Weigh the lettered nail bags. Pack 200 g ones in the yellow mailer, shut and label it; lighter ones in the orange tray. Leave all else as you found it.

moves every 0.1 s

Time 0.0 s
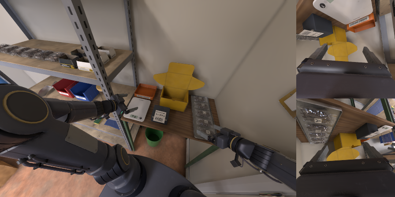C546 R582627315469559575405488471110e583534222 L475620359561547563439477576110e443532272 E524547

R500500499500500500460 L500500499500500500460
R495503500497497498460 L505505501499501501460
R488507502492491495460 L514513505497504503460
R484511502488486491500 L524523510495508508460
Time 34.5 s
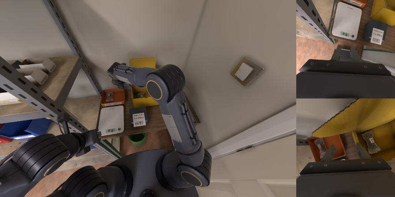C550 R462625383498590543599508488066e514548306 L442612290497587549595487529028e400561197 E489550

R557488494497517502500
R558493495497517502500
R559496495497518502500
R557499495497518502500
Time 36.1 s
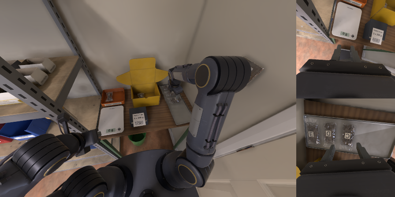C550 R553641377520597516539508408066e547538302 L442612290497587549595488529028e400561197 E489550

R513526501500505500500
R505514501
R501504500500500500500
hold
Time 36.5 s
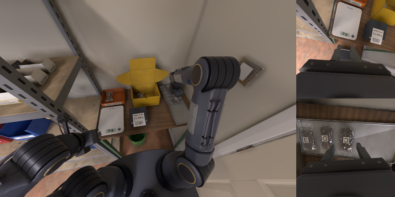C550 R555646377520597516537508407066e546540307 L442612290497587549595488529028e400561197 E489550

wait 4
R499500499
hold
hold
hold
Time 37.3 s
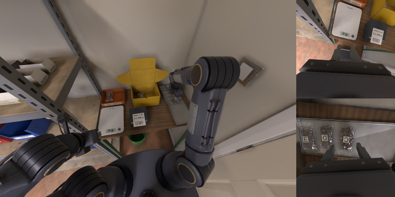C550 R555646377520597516537508407066e546541307 L442612290497587549595488529028e400561197 E489550

R504507500500502500500
R507516501500503500500
R508520502
R506520502500501500460
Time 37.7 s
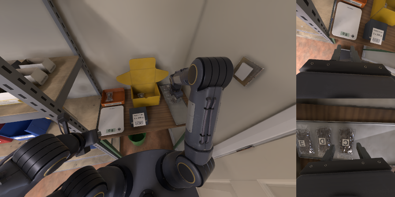C550 R557652378521597515534507406066e545543311 L442612290497587549595488529028e400561197 E489550

R506518501501501500460
R505515501501500500460
R503509500500500500500
hold
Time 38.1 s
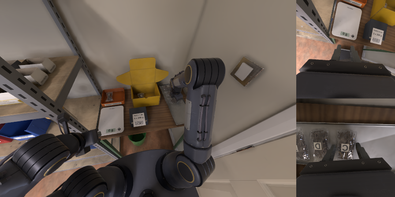C550 R559659379521597515534508406055e544546315 L442612290497587549595488529028e400561197 E489550

R500499500500500500465
R501499499500500500490
R501499499500500500490
R501500499500500500490
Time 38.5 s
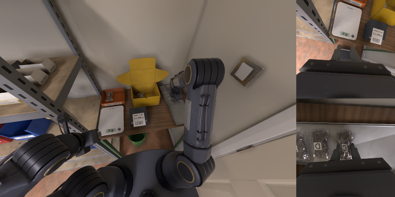C550 R559658379521597515534507406032e544546315 L442612290497587549595488529028e400561197 E489550

R500500499500500500490
R500500499500500500490
R500500499500500500490
R501500499500500500490
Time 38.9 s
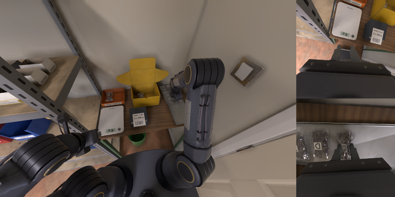C550 R559658379521597515534507406025e544546315 L442612290497587549595488529028e400561197 E489550

R501500499500500500490
hold
hold
hold
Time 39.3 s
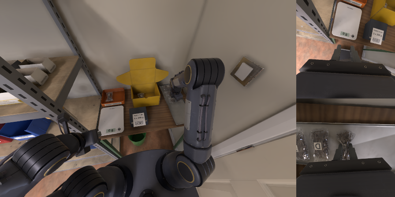C550 R559658379521597515534507406018e544546315 L442612290497587549595488529028e400561197 E489550

hold
hold
R500500499500500500496
hold
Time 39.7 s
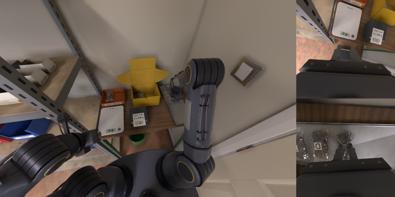C550 R559658379521597515534507406018e544546315 L442612290497587549595488529028e400561197 E489550

hold
hold
R497489498501496500500
R492478495501492500500
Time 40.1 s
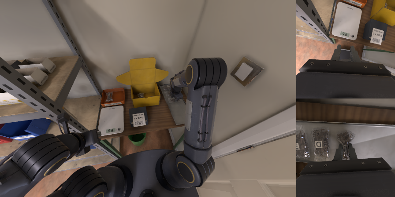C550 R558656378521596517538508408017e544545313 L442612290497587549595488529028e400561197 E489550

R484473487502487499500
R476473480502483499500
R470477476502481499500
R469481475502481499500
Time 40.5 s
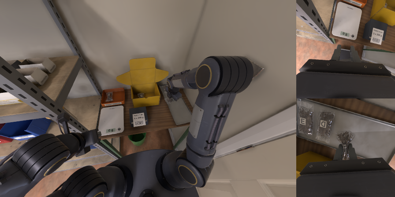C550 R547646370517596524559510420017e547537301 L442612290497587549595488529028e400561197 E489550

R468483474502481499500
R468484474502481499500
R468485474502481499500
R467486474502481499500
